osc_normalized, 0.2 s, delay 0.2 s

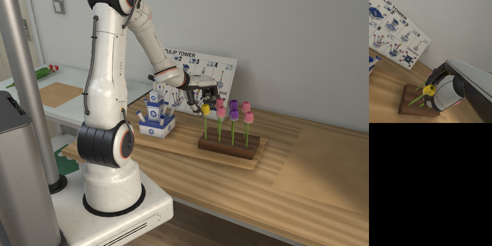R 588 244 193, 28 -7 -96, 95 18 26, 27, tips 22 41 176, 33 89 178, 9 90 178, -14 57 92, -30 56 83. Base. Camera -253 -751 850, 52 70 -49, 79 -61 -2

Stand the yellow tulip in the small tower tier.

[-0.002, 0.004, 0.169, 0.000, 0.000, 0.000, 0.84, -0.003, 0.010, -0.002, 0.000, 0.000, 0.000, -0.005, -0.007, -0.003, 0.001, -0.001, -0.016, 0.001, 0.000, -0.011, 0.000, 0.000, 0.000]
